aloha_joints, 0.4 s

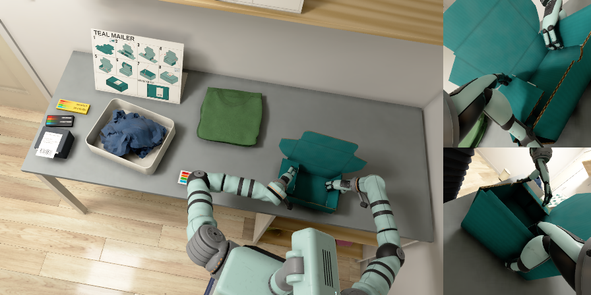R joints 58 38 -47 59 127 -84 -53, 559 -151 21, 0 9 -100, -5 99 9, 26, tips 9 16 105, 18 54 104, 3 55 104. L joints 55 39 -63 116 43 -94 101, 489 55 68, 18 -3 -98, -97 18 -18, 81, tips 13 30 91, 18 -107 92, 3 -108 93. Torso joints 245. Base. Camera -124 168 1496, 41 13 -90, 39 -92 5
[0.961, 0.686, -1.104, 2.018, 0.754, -1.645, 1.761, 1.00, 0.013, 0.030, 0.091, 0.018, -0.107, 0.092, 0.003, -0.108, 0.093, 1.021, 0.658, -0.812, 1.025, 2.211, -1.465, -0.933, 0.32, 0.009, 0.016, 0.105, 0.018, 0.054, 0.104, 0.003, 0.055, 0.104, 0.245, 0.000, 0.000, 0.000]

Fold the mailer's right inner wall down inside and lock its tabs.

[0.942, 0.672, -1.116, 2.018, 0.730, -1.666, 1.785, 1.00, 0.021, 0.033, 0.084, 0.018, -0.110, 0.089, 0.003, -0.112, 0.090, 1.019, 0.654, -0.812, 1.026, 2.212, -1.461, -0.932, 0.15, 0.015, 0.026, 0.104, 0.017, 0.055, 0.105, 0.003, 0.056, 0.105, 0.245, 0.000, 0.000, 0.000]
